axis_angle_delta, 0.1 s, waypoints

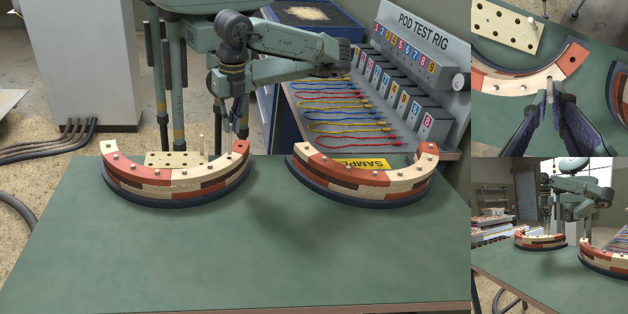R 525 -130 172, 0 0 -100, 6 100 0, 9. Base. Camera 1244 -490 636, -72 38 -58, 44 90 4

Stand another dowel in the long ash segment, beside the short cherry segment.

position: 0.0 -0.1 -1.8; rotation: -0.51 0.12 0.85 0.7; gripper: 0.0
base: 0.0 0.0 0.0
